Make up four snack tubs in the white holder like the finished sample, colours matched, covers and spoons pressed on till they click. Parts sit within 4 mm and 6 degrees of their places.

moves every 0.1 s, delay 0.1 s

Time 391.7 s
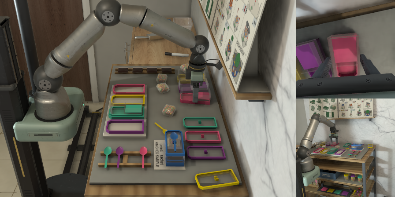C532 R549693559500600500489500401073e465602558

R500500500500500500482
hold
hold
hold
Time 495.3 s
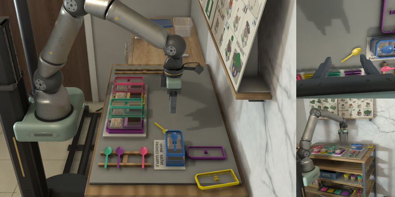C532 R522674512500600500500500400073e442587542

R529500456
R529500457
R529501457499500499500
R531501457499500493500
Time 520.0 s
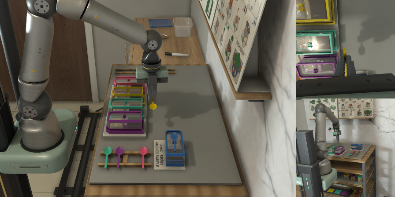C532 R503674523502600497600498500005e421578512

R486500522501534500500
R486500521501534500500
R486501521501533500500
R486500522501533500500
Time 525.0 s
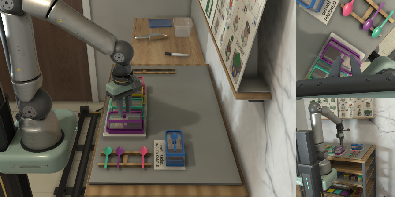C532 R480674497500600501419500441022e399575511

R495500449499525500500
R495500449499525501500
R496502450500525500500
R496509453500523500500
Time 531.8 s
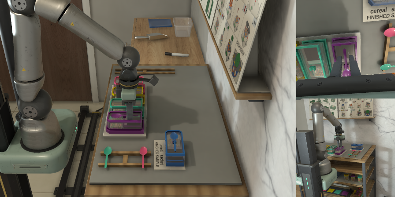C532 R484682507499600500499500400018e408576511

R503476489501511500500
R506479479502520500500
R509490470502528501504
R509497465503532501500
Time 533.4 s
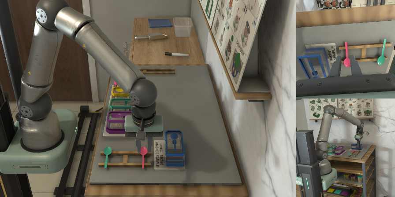C532 R497683460500599514400500500022e431582498

hold
hold
hold
R499509502495500500500
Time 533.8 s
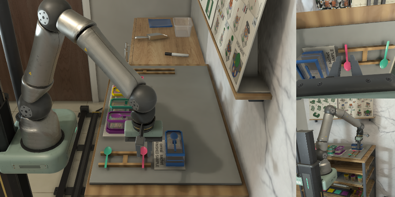C532 R497686460500599514400500500022e433583497

R498517503492500500500
R499519503494500500500
R499517500497500500500
R500511500
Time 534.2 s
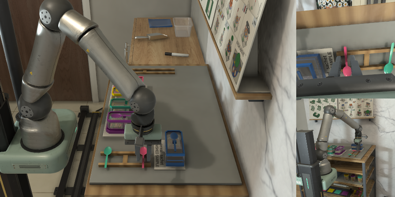C532 R497693461500600506400500500022e434583498

hold
hold
R500500500500500500478
hold
hold
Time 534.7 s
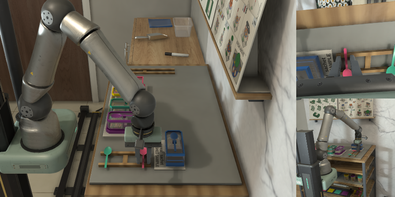C532 R497695461500600505400500500014e435584498

hold
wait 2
R500483500
R500465501
R499455507500498500500
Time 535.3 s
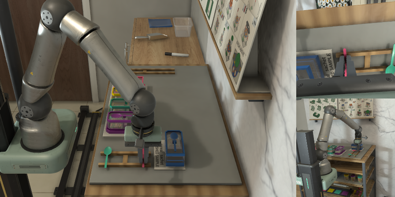C532 R497692461500600505400500500005e434583499

R498457515500494500500
R497471531499488499500
R496488546499482499500
R495497553499479500500
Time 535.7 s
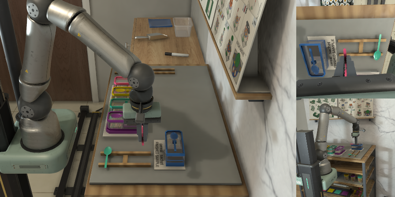C532 R496675468501600505400501490005e423579504

R495499553500479500500
R495500553500479500500
R495501553500479499500
R495500553500479499500
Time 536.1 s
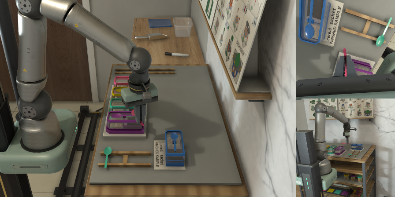C532 R493674491500600503409501459005e414577509

R495500553500479500500
R495500553500479500500
R495500553500479500500
R495500553500479500500
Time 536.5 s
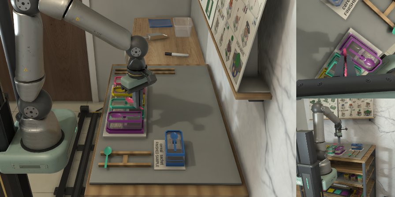C532 R491674515500600502427501432005e409576512

R496500553500479500500
R495500553500479499500
R495500553500479499500
R495500553500479500500
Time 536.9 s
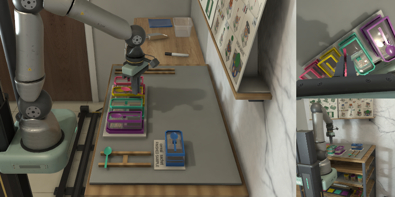C532 R488674538500600501452501412005e410576514

R496500553500479500500
R495500553500479500500
R495502550500480500500
R496509540500485500500
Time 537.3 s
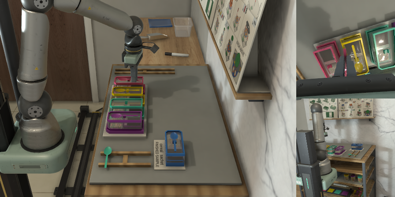C532 R486674562499600501483500402005e416577519

R498514527500490500500
R499510513500495500500
hold
R500500500
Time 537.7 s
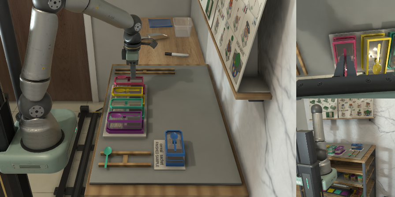C532 R484678574499600500499500400005e422579523

hold
R500501500
R500504499
R500508500500500501500
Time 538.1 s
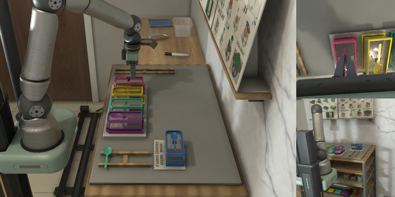C532 R484679574499600500499500400005e422579523

R500509500
R500508500
R500508500
R500509500
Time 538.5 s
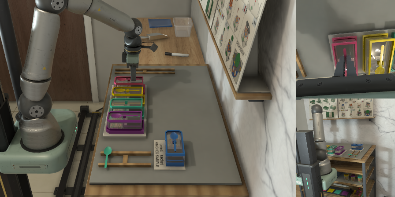C532 R484682574499600500499500400005e424580524

R500510500
R500508500
R500502500
R500496500
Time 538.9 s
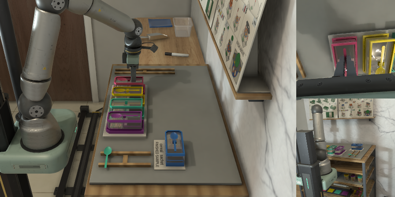C532 R485682574498600500499500400005e425580524

R500495500
hold
hold
hold
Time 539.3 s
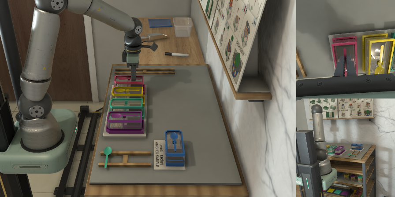C532 R485681574499600500499500400005e424580524

R499501500
R499503500500500500513
R499503500
hold
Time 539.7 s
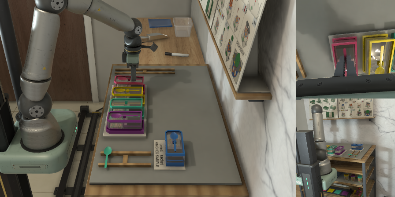C532 R485682574499600500499500400018e424580524

hold
hold
hold
R499487493500502500500
R498475484500506500500
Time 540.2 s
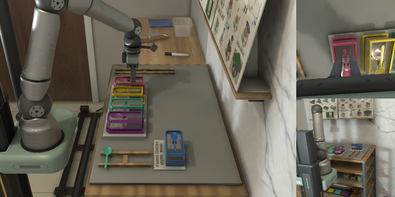C532 R484681574499600500499500400018e424580524

R495479469500512500500
R493491457500517500504
R491497450500520500500
R491499449499520500500
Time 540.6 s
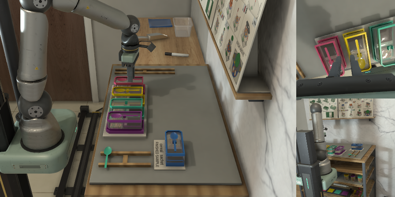C532 R482674559499600501479500402022e414577518

R492500450499520500500
R492500449500520500500
R491500449500520500500
R491500449499520500500
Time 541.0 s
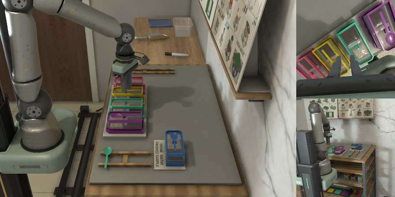C532 R479674536499600501450500413022e402576513

R491500449499520500500
R492501449499520500500
R492500450499520500500
R492500450499520500500
